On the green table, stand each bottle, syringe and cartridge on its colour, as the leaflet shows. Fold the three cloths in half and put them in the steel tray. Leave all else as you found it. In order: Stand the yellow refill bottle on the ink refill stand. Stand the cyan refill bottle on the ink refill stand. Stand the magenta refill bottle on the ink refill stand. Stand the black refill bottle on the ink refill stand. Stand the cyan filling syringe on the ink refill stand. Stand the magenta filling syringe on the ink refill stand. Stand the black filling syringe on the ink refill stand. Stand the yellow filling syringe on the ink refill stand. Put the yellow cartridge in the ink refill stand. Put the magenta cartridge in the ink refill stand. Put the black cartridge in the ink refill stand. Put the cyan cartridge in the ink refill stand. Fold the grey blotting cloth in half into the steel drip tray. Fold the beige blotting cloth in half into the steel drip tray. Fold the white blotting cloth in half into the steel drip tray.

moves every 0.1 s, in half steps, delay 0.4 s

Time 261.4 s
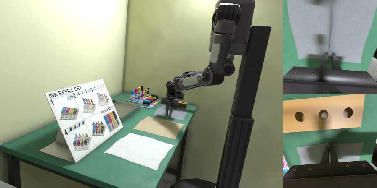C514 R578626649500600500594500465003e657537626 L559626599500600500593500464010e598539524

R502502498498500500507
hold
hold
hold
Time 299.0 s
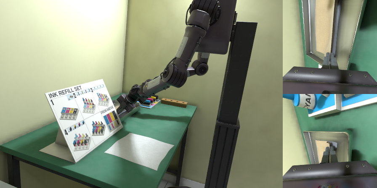C514 R491619618443579522574561472003e604538611 L472619568442579522573562471002e544537485

hold
hold
R500498500500500502516 L502498498500500500516
hold
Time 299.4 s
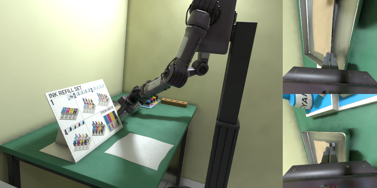C514 R492620618443579522574561472003e605538611 L472620568442579522573562471002e544537485

R502498500
hold
hold
hold
R502498498
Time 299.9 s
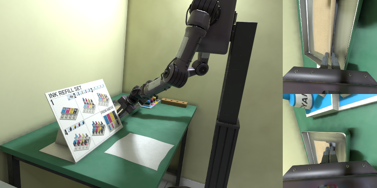C514 R491620618442579522573562472003e605538611 L472620567443579522573561471018e544537485

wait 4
R504496498 L502496500
R506492497 L506492497
R510488497 L509488495
R511484495 L511484495
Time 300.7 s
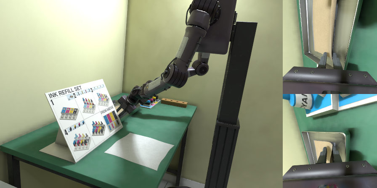C514 R492620618442579522573562472019e605538611 L472620568443579522573562471018e544537485

R513482494 L513482494
R515480494 L515480494
R517476494 L517476494
R517472492 L517472492
